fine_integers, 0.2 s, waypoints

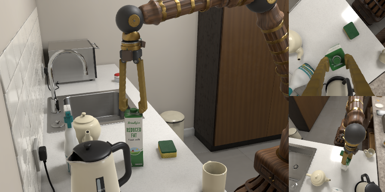R 931 71 248, 0 0 -100, -82 57 0, 52. Camera 1180 1066 670, -27 -90 -35, -96 29 -2
93059,7104,24816,14586,-27779,20,5227

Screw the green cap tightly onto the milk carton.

93073,7108,26378,14588,-27781,22,5227
